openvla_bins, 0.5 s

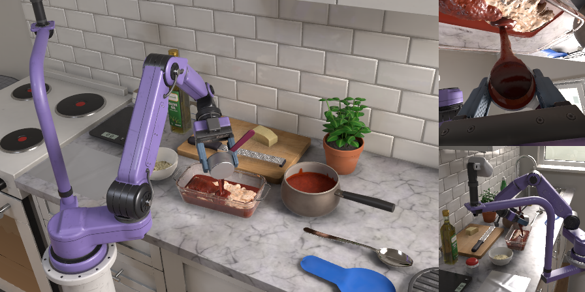R 2 47 1270, 22 89 -39, 97 -17 16, 69. Camera 869, -5 -84 -54

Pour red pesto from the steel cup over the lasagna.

125 122 135 59 140 117 159
